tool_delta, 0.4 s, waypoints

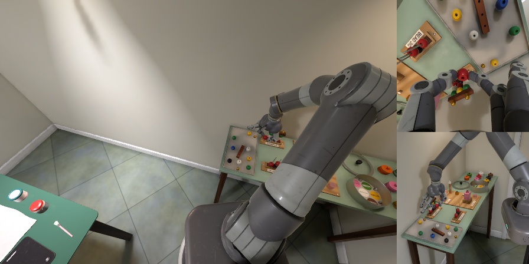R 402 754 574, 12 99 8, -53 -1 84, 21, tips 0 -24 176, 30 108 171, 0 21 178, -30 97 175. Base. Camera 895, 0 78 63, 100 0 0

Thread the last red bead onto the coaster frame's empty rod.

R499409483507500545485t500509497i500500500m500486495r500498501 B500500500
